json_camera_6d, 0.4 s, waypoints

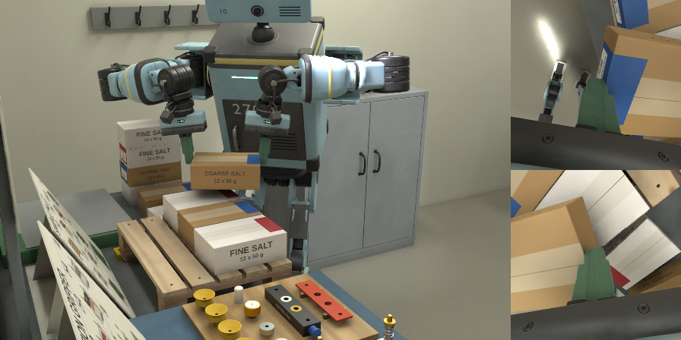R -172 -29 1495, 13 95 30, -99 10 11, 0. L 21 -28 1491, -10 94 32, -99 -11 2, 0. Base. Camera 1453, -1 -95 -31
{"right": {"position": [-0.172, -0.029, 1.495], "rotation": [-0.073, 0.306, -0.949, -0.989, 0.100, 0.108], "gripper": 0.000}, "left": {"position": [0.021, -0.028, 1.491], "rotation": [-0.056, 0.317, -0.947, -0.993, -0.114, 0.021], "gripper": 0.000}, "base": [0.000, 0.000, 0.000]}

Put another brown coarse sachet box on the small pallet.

{"right": {"position": [-0.095, -0.018, 1.462], "rotation": [-0.320, 0.297, -0.900, -0.934, 0.058, 0.351], "gripper": 0.000}, "left": {"position": [0.074, 0.000, 1.413], "rotation": [-0.316, 0.297, -0.901, -0.940, -0.224, 0.256], "gripper": 0.000}, "base": [0.000, 0.000, 0.000]}
